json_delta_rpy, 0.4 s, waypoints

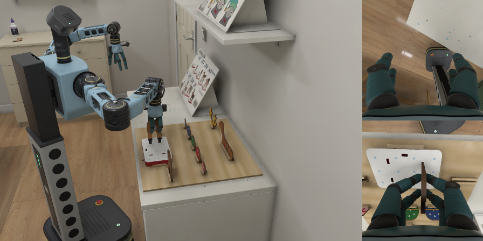R 289 -352 106, -2 2 -100, 44 90 1, 0, tips 19 -7 130, 19 8 130, -19 7 131, -19 -8 130. L 459 278 218, 0 0 -100, 0 -100 0, 112, tips 19 66 131, 19 -66 131, -19 -66 131, -19 66 131. Base. Camera -449 -1502 878, 54 70 -47, 78 -62 -2

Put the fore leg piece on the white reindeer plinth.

{"right": {"position": {"x": -0.1, "y": 0.5, "z": -15.4}, "thumb": {"thumb_x": 0.0, "thumb_y": 22.0, "thumb_z": -13.0}, "index": {"index_x": 0.0, "index_y": -32.9, "index_z": -24.2}, "middle": {"middle_x": 0.0, "middle_y": -34.6, "middle_z": -26.5}, "ring": {"ring_x": 0.0, "ring_y": 33.7, "ring_z": -24.3}}, "left": {"position": {"x": 0.2, "y": 0.0, "z": -0.1}}, "base": {"forward": -0.2, "left": -0.1, "turn_left": 0.0}}
